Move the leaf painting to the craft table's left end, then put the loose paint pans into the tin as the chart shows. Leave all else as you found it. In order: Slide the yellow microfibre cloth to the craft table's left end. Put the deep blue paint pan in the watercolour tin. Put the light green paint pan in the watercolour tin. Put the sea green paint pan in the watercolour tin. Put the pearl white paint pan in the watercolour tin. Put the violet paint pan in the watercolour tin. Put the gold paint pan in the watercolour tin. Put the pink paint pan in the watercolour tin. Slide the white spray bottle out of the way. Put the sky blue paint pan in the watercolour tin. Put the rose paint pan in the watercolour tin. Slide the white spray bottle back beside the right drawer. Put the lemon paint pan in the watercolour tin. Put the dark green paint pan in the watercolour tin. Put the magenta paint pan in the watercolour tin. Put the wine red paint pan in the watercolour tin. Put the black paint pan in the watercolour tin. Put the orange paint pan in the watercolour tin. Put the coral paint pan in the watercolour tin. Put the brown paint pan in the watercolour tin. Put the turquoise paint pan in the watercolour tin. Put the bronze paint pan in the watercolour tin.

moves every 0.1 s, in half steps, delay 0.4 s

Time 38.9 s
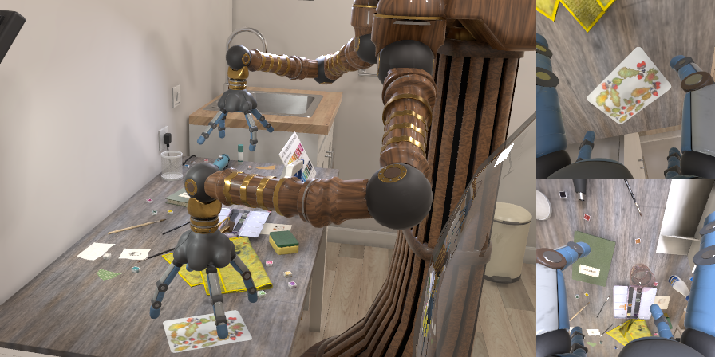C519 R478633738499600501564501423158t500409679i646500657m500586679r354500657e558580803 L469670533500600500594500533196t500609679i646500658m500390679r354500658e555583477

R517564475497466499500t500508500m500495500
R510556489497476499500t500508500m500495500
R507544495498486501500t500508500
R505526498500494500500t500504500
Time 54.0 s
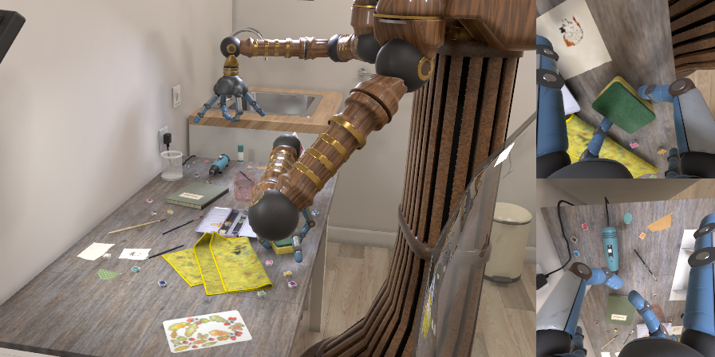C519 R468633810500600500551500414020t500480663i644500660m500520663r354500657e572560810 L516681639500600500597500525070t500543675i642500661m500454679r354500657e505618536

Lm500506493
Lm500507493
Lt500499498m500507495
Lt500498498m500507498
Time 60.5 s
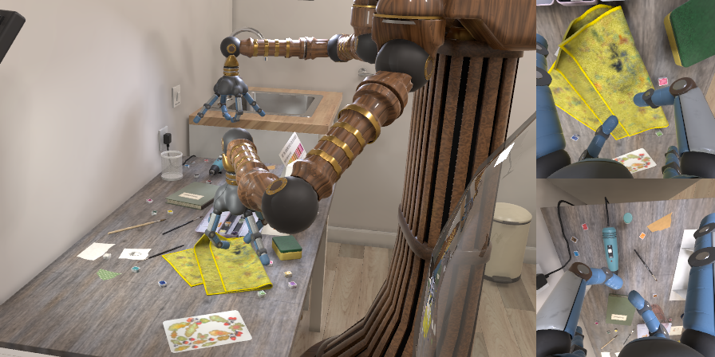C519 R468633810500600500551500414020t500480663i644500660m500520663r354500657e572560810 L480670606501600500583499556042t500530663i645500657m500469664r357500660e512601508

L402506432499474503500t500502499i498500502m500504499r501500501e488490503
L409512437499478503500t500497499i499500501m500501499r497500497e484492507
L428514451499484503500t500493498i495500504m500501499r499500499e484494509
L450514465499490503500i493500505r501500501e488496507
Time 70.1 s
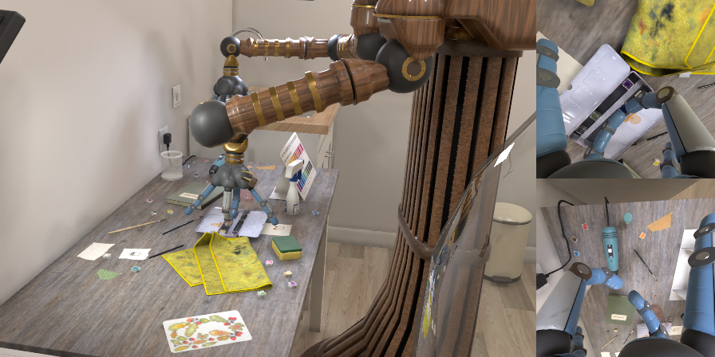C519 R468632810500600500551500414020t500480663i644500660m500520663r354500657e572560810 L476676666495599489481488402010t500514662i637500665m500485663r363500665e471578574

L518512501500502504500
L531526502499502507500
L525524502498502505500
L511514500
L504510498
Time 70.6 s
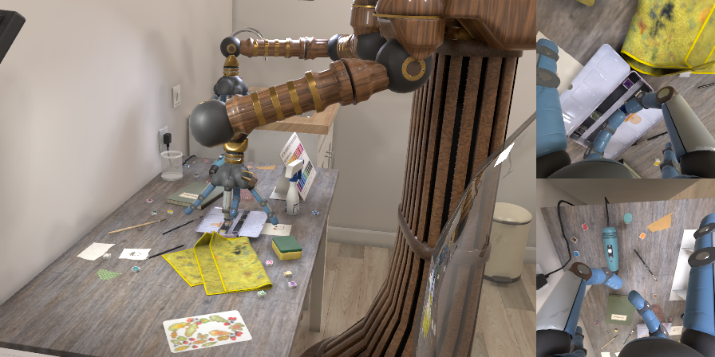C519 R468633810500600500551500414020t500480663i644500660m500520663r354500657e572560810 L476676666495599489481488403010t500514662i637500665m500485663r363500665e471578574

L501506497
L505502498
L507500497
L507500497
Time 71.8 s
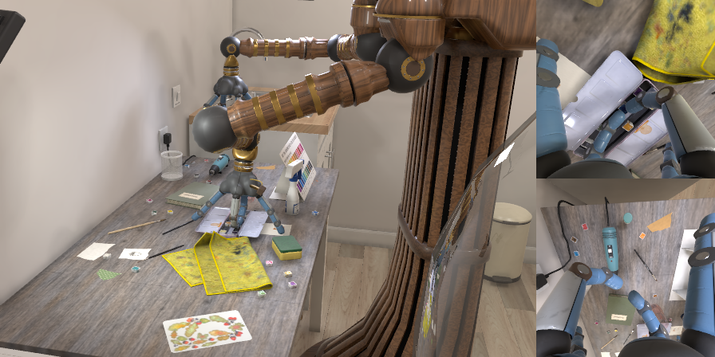C519 R468633810500600500551500414020t500480663i644500660m500520663r354500657e572560810 L481683667492599488480486403010t500514662i637500665m500485663r363500665e472582577

L502498499504500498500t500499500m500503499
hold
hold
hold
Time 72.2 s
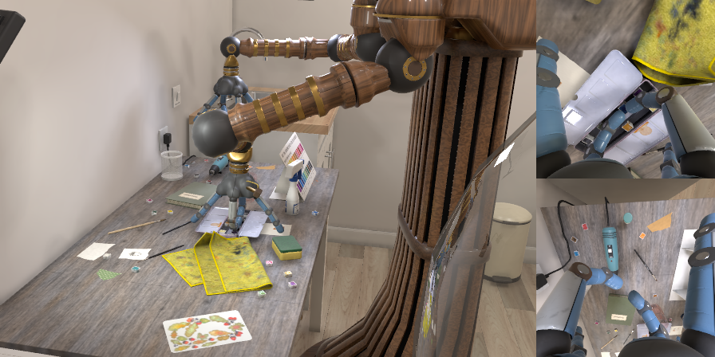C519 R468633810500600500551500414020t500480663i644500660m500520663r354500657e572560810 L480683666497600495480495402010t500514662i637500665m500485663r363500665e473583569

hold
L503498497
hold
hold
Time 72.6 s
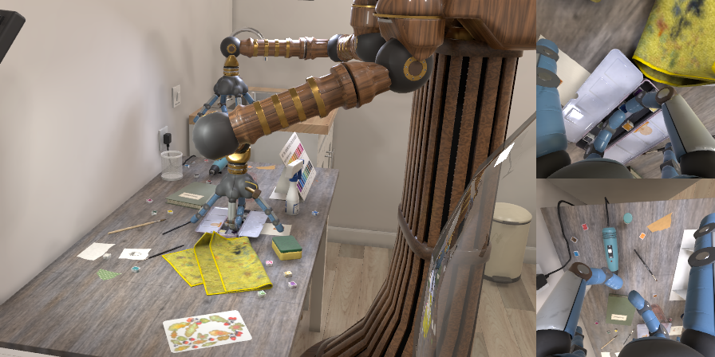C519 R468633810500600500551500414020t500480663i644500660m500520663r354500657e572560810 L480683667499600498480498402009t500514663i637500665m500485663r363500665e473584568

hold
Lt500499499m500501499r498500499
Lt500500499m500501500r499500500
Lt500501500m500499500
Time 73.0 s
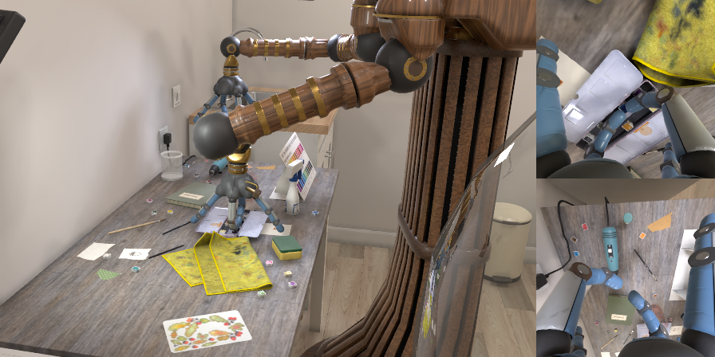C519 R468633810500600500551500414020t500480663i644500660m500520663r354500657e572560810 L480683667499600498480498402009t500514663i637500665m500485663r363500665e473584568

Lt500502500m500498500
Lt500504501i501500499m500496500
Lt500505500i505500496m500495500r496500496
Li507500495r494500494
Li506500495r495500496
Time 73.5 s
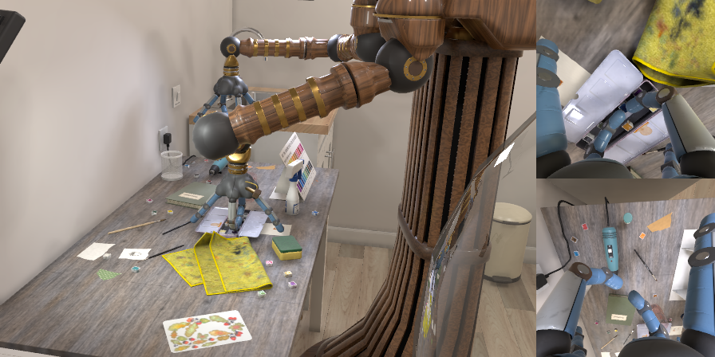C519 R468633810500600500551500414020t500480663i644500660m500520663r354500657e572560810 L480683667499600498480498402010t500515663i637500665m500485663r362500665e473584568

Li504500497r496500497
Li502500498r495500496
L503492497r495500495
L503480497i501500499r495500496
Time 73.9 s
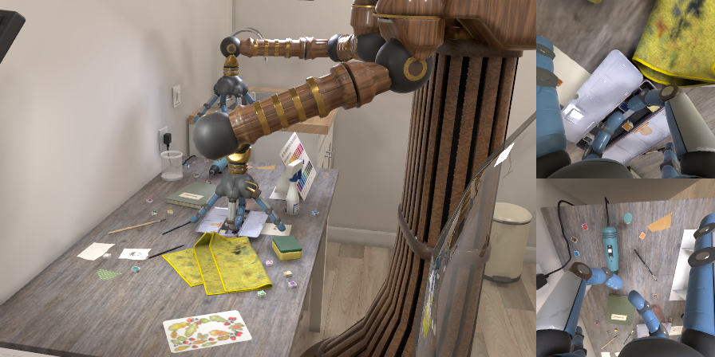C519 R468633810500600500551500414020t500480663i644500660m500520663r354500657e572560810 L480683667499600498480498402020t500520663i643500660m500480663r362500665e473584568

L502464495502494499500r496500496
L502446486502486499500
L508444459500472500500r495500496e499480459
L515458421499456498500e511490425
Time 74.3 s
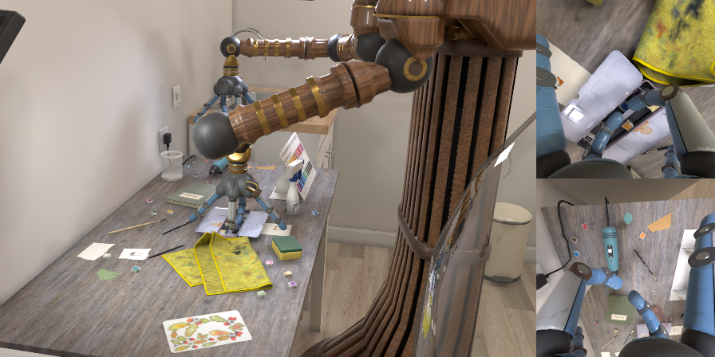C519 R468633810500600500551500414020t500480663i644500660m500520663r354500657e572560810 L481682666499600498480498402021t500520663i645500658m500480663r358500661e473583568

L520478397501446497500r497500497e528508400
L521492388501440497500e542518387
L522498392501436497500e551524392
L523500398498436496500e558528398
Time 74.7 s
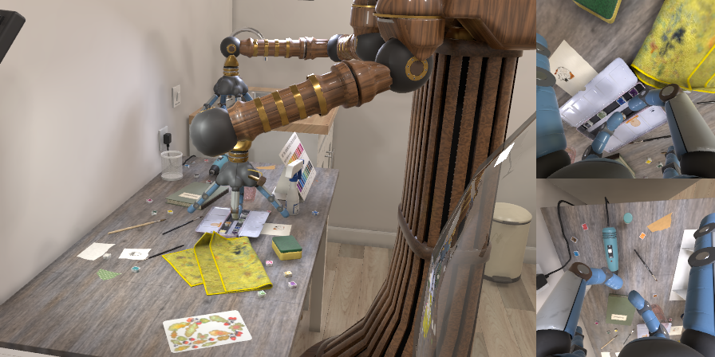C519 R468633810500600500551500414020t500480663i644500660m500520663r354500657e572560810 L482671660500600499496499400021t500520663i646500657m500480663r356500659e473580561

L520502402498438496500e563524405
L519502404501436497500e570518406
L519500404500436500500
L520500406499438498500
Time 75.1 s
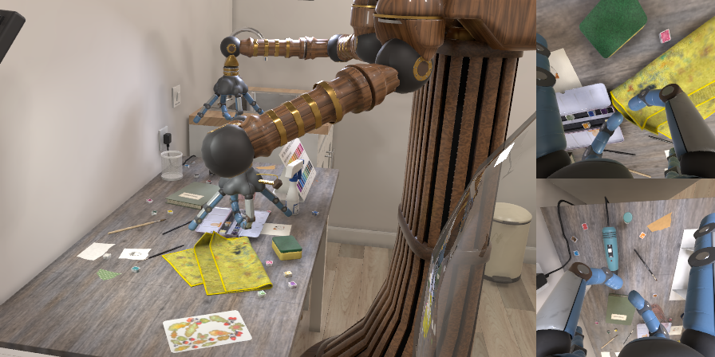C519 R468633810500600500551500414020t500480663i644500660m500520663r354500657e572560810 L486669637501600501542500409021t500520663i646500657m500480663r354500657e481583536

L519500404501438497500
L521500403502436499500
L519500400500436500500
L522500396500440500500e615500428
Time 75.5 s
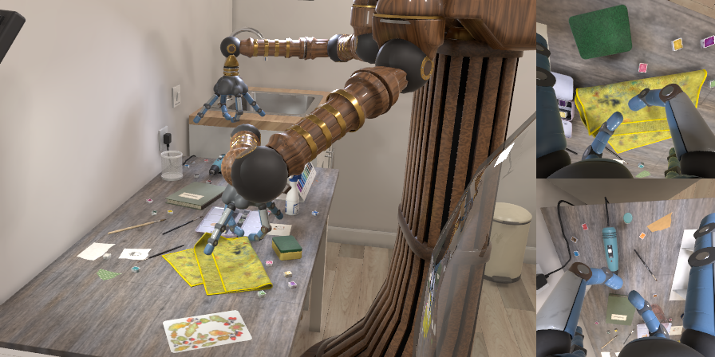C519 R468633810500600500551500414020t500480663i644500660m500520663r354500657e572560810 L490669616502600502580500440021t500520663i646500657m500480663r354500657e498588514

L521500394500442500500e619492432
L523502394500448500500e623488441
L520508402500456500500e613488454
L517516420500468500500
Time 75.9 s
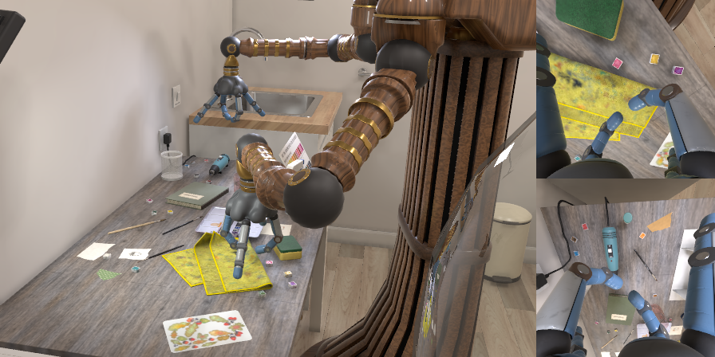C519 R468633810500600500551500414020t500480663i644500660m500520663r354500657e572560810 L493669594501600505599500485021t500520663i646500657m500480663r354500657e522592494

L510516448500482500500
L505508476
hold
hold
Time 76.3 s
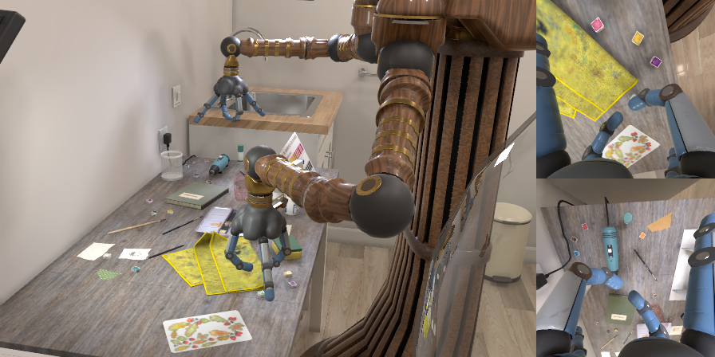C519 R468633810500600500551500414020t500480663i644500660m500520663r354500657e572560810 L497671573499600506597500523021t500520663i646500657m500480663r354500657e550589481

hold
L502500499500498500500
hold
hold
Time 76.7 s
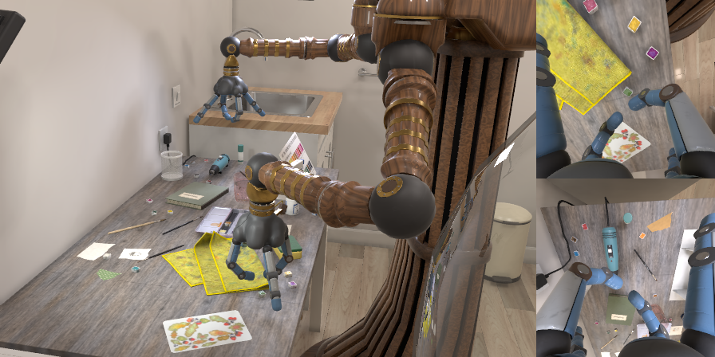C519 R468633810500600500551500414020t500480663i644500660m500520663r354500657e572560810 L498672568498600506596500527021t500520663i646500657m500480663r354500657e558589478

hold
hold
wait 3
L505516502500492500500
L510534507500484500500
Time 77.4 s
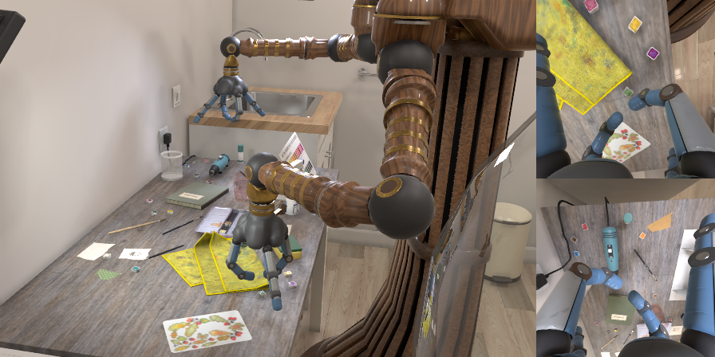C519 R468633810500600500551500414020t500480663i644500660m500520663r354500657e572560810 L498672568499600506596500528021t500520663i646500657m500480663r354500657e557589479

L510542507500482500500
L509542505500484500500
L507534501
L504524500501498502500
L502512499
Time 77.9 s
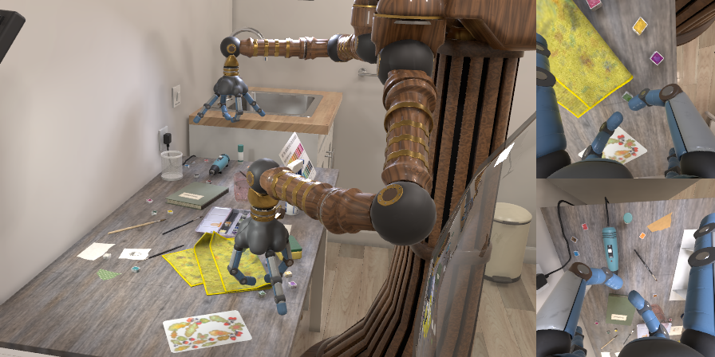C519 R468633810500600500551500414020t500480663i644500660m500520663r354500657e572560810 L499677569498600505593500536021t500520663i646500657m500480663r354500657e559592480

hold
hold
Lt500497500m500503500
L501500497t500495500m500506500
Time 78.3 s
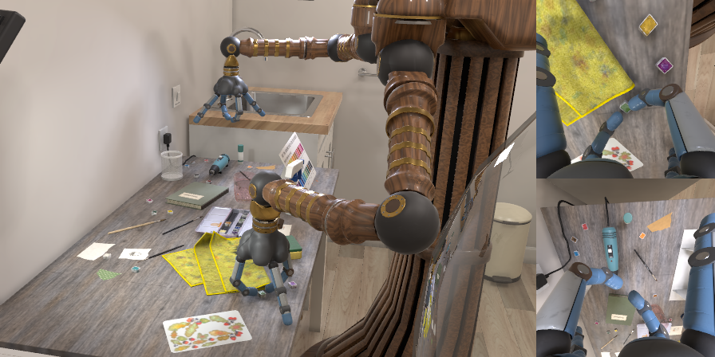C519 R468633810500600500551500414020t500480663i644500660m500520663r354500657e572560810 L500684570498600506591500541021t500520663i646500657m500480663r354500657e561598482

Lt500495500
Lt500495500m500506499
Lt500495500m500506499
Lt500499499m500502498
Li496500503m500503497r504500503
Li494500505r506500505
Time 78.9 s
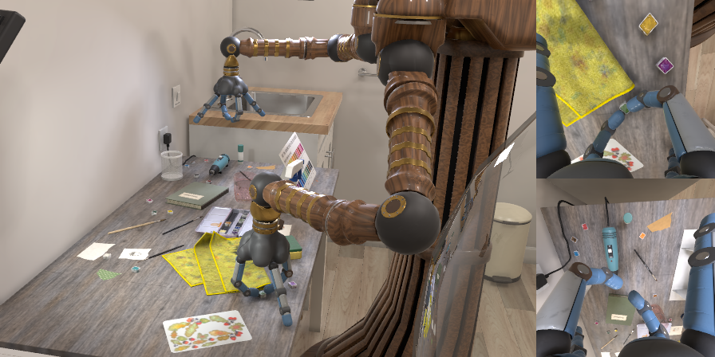C519 R468633810500600500551500414020t500480663i644500660m500520663r354500657e572560810 L500684570498600506591500541012t500516663i646500657m500484664r354500657e562598482

Li493500505r506500505
Li495500504m500502499r505500504
hold
L502498499
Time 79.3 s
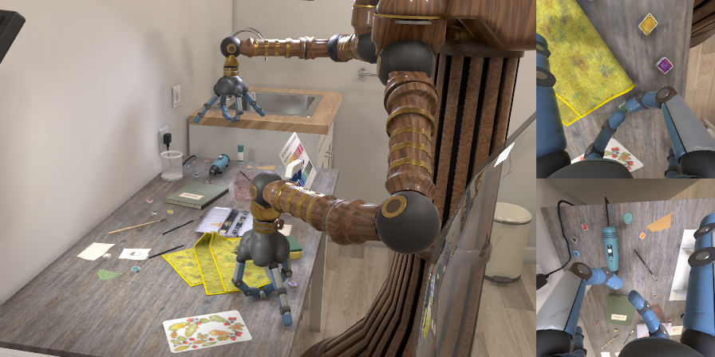C519 R468633810500600500551500414020t500480663i644500660m500520663r354500657e572560810 L500684570497600506591500541009t500515664i646500657m500486664r354500658e562598482

L502488499i498500501r503500502
L503476501
L504458514500508500500
L503446531498520501500
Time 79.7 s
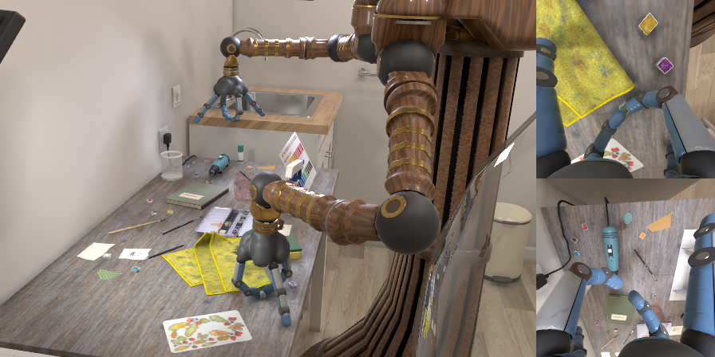C519 R468633810500600500551500414020t500480663i644500660m500520663r354500657e572560810 L500684570498600505591500541010t500515663i638500663m500486663r360500663e562598482

L503446562498534501500
L505454592498544501500e385498531
L506470607497552503500e367504550
L507486610497558503500e366510563
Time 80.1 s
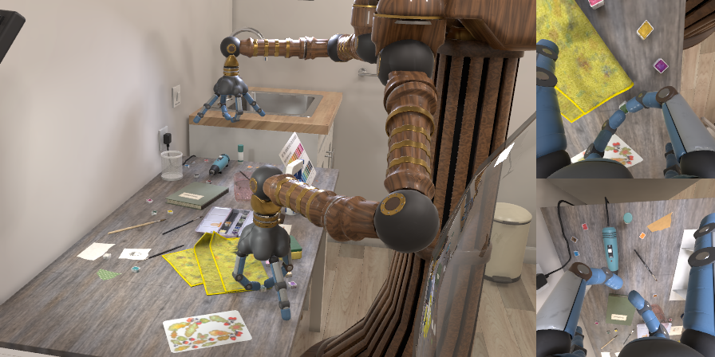C519 R468633810500600500551500414020t500480663i644500660m500520663r354500657e572560810 L500679571498600506592500538010t500515663i636500665m500486663r363500665e560596482

L507496610499562503500e374512575
L506498607500562504500e381506581
L503498601500562504500
L500498598502564504500
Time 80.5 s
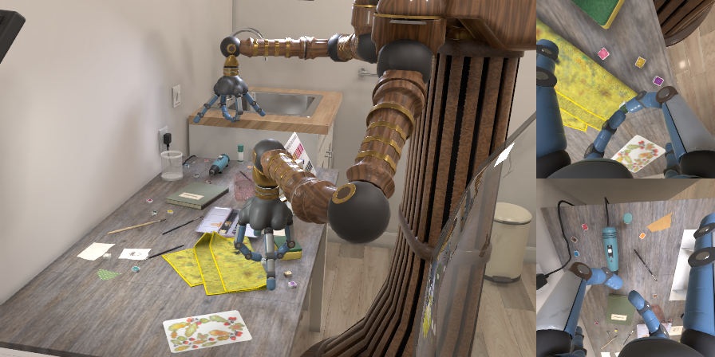C519 R468632810500600500551500414020t500480663i644500660m500520663r354500657e572560810 L501670586498600504599502513010t500515663i636500665m500486663r363500665e537595488

L491498598503564503500
L483500595503564503500
L474500595502564505500e419472590
L467498593504562505500e426464590
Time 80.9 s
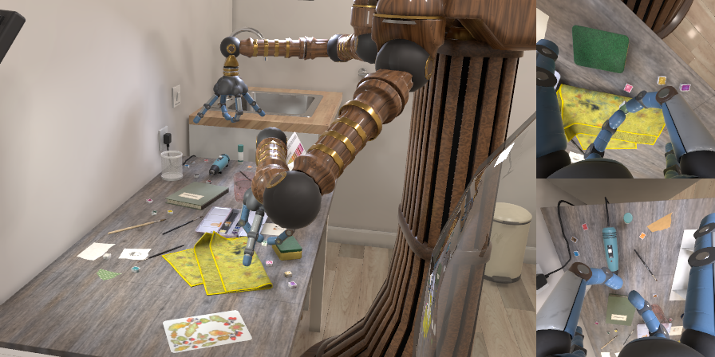C519 R468633810500600500551500414020t500480663i644500660m500520663r354500657e572560810 L502669613497600504592504460010t500515663i636500665m500486663r363500665e510597507

L460498594504562505500
L454498594506564504500
L449500597505562502500
L446504600505558502500
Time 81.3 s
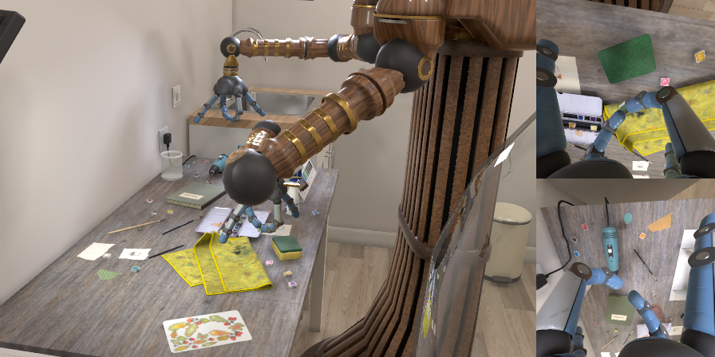C519 R468633810500600500551500414020t500480663i644500660m500520663r354500657e572560810 L498669635497600506561507421010t500515663i636500665m500486663r363500665e491593528

L450512594506550504500e469480588
L456522583506540504500e479488577
L466528561505528502500
L476528539504518500500
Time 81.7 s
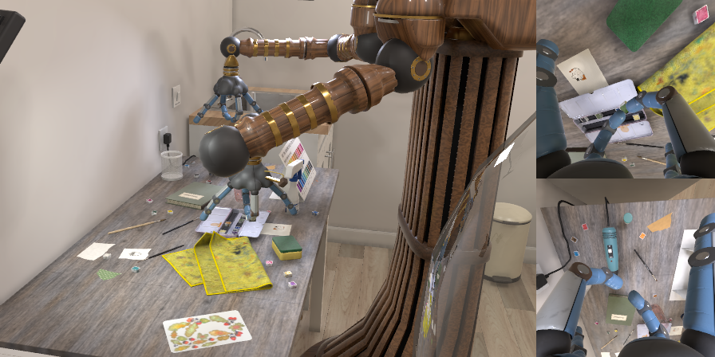C519 R468633810500600500551500414020t500480663i644500660m500520663r354500657e572560810 L489669657499600509517509402009t500515663i636500665m500486663r363500665e478585548

L486518517503508503500
hold
L500500496t500498498i500500501
hold
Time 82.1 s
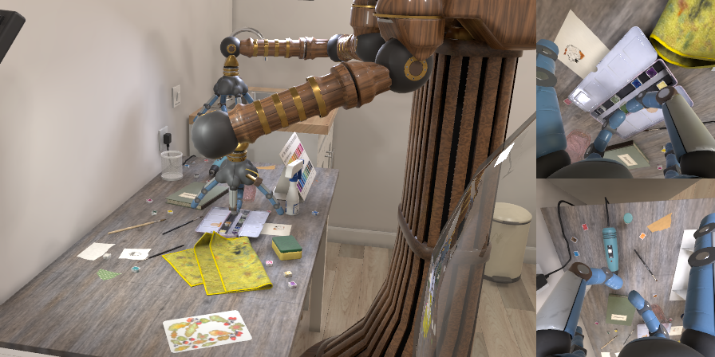C519 R468633810500600500551500414020t500480663i644500660m500520663r354500657e572560810 L480673675501599511486511402009t500515663i636500665m500486663r363500665e473582567

hold
hold
hold
hold
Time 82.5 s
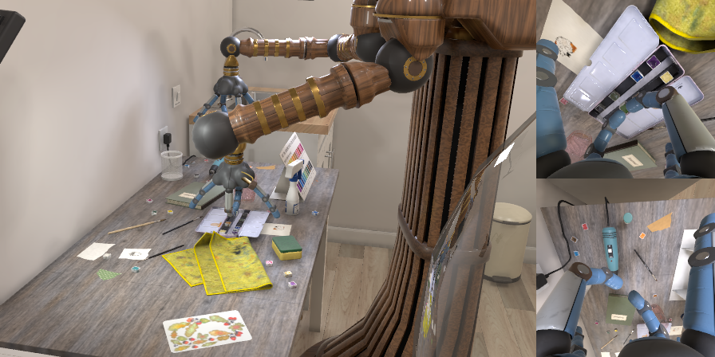C519 R468633810500600500551500414020t500480663i644500660m500520663r354500657e572560810 L478676679501599512480512403009t500515663i637500664m500486663r363500665e473583569

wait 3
L520512491503500501500
L533524485
L526522489503500501500
L509514496
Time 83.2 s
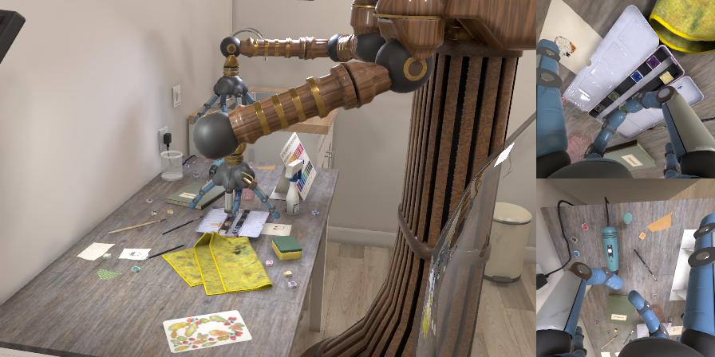C519 R468633810500600500551500414020t500480663i644500660m500520663r354500657e572560810 L478676679501599512481512403009t500515662i636500665m500486663r363500665e473584568

L502510499
L502506499
L505502498
L507500497
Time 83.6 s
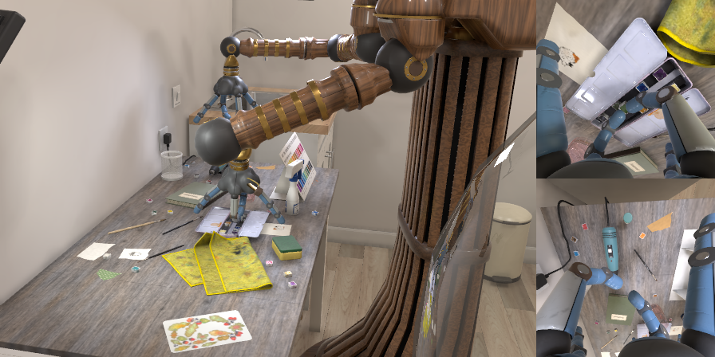C519 R468633810500600500551500414020t500480663i644500660m500520663r354500657e572560810 L482680677500599514481514403009t500515662i636500665m500486664r363500665e475587566

L507498497
hold
L504500498
L502502499
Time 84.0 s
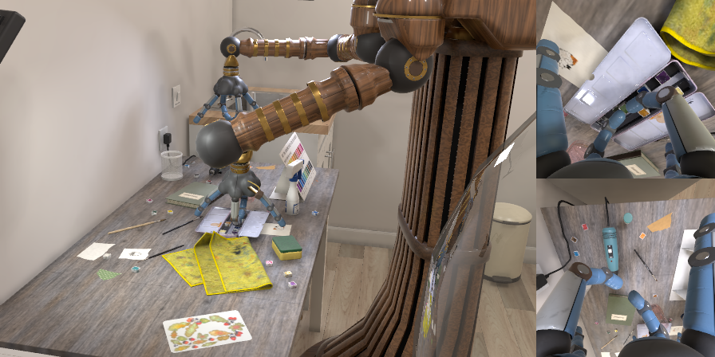C519 R468633810500600500551500414020t500480663i644500660m500520663r354500657e572560810 L483682677500599514481514403009t500515662i636500665m500486664r363500665e475588566

L500502500496500500500e494490520
L500500500488500499500
L500498504485500500500
L501498506483500501500
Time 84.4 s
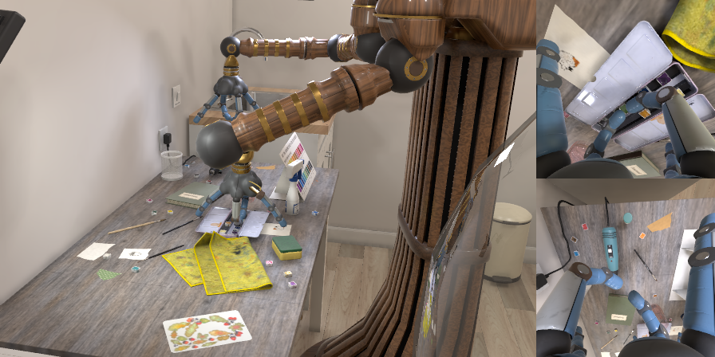C519 R468633810500600500551500414020t500480663i644500660m500520663r354500657e572560810 L483682677500599514481514403010t500515662i636500665m500486664r363500665e475588566

L502498504489500500500
hold
Lt500499500
L501498497
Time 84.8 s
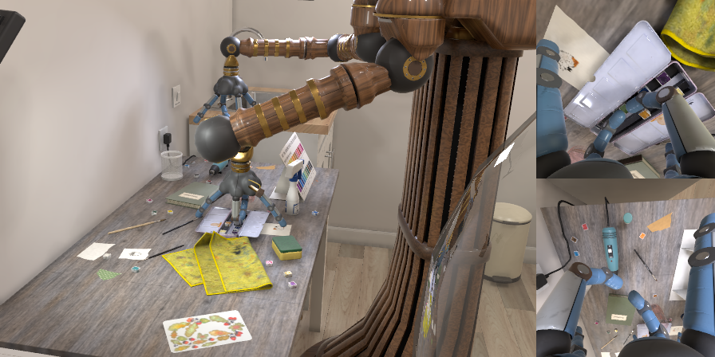C519 R468633810500600500551500414020t500480663i644500660m500520663r354500657e572560810 L483683677501600507481507402010t500515662i636500665m500486664r363500665e474586572

hold
Lt500500499m500501499
Lm500499500
Lt500501499m500498500
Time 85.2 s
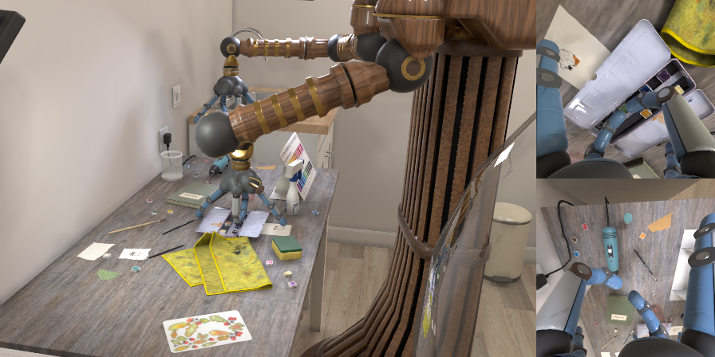C519 R468633810500600500551500414020t500480663i644500660m500520663r354500657e572560810 L483683678500600502481502402010t500515662i636500665m500486663r363500665e473585576

L501498497t500502500m500497500
Lt500505501i503500497m500494500r497500498
Li506500495r494500496
Li508500494m500497500r493500495
